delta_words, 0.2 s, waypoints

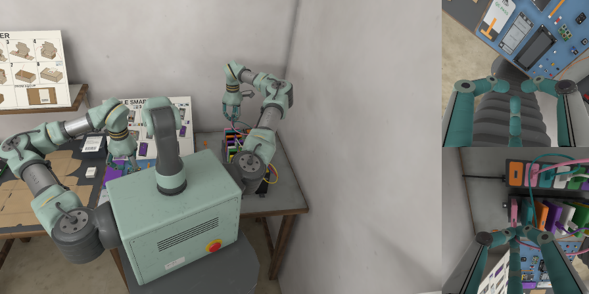R 68 787 1115, 3 100 -3, -35 -2 -94, 0, tips 0 -6 146, 8 3 146, -7 3 146. L -317 733 723, 0 100 0, 25 0 97, 22, tips 0 19 133, 16 -10 133, -17 -10 133. Base. Camera 1002, 1 66 75, 100 -2 0

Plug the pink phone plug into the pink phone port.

R down 5 ccw 3t500507497i488495493m511495494 L right 0 close 1t500500500i500500500m500500500 B500500500
